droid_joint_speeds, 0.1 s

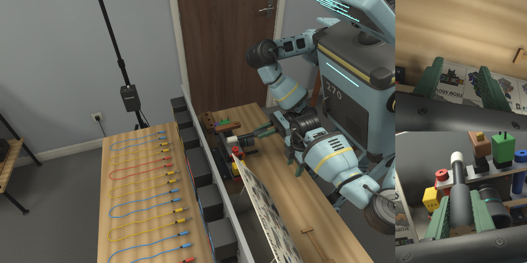R joints 123 -10 -141 131 -154 112 157, 415 -50 191, 97 0 -25, 0 -100 0, 27. L joints 87 40 -75 128 75 -100 85, 361 144 170, 0 0 -100, -1 100 0, 49. Torso joints 455. Base. Camera 781 654 937, -11 -73 -68, -97 24 -9

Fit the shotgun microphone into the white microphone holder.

[0.01, 0.02, -0.01, -0.04, -0.02, -0.06, -0.02, 1.00, 0.00, 0.00, 0.00, 0.00, 0.00, 0.00, 0.00, 0.56, 0.000, 0.000, 0.000, 0.00]
